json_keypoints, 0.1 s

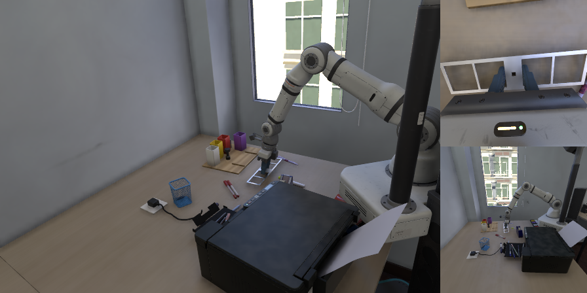R 533 371 19, 12 13 -98, 76 -65 0, 31. Base. Camera -758 722 785, 90 -11 -43, -16 -98 -9
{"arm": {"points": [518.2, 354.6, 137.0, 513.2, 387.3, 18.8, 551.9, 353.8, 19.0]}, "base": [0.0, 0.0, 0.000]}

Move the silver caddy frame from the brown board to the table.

{"arm": {"points": [518.6, 355.6, 133.7, 515.3, 386.8, 15.6, 550.4, 356.4, 15.7]}, "base": [-0.1, 0.0, 0.000]}
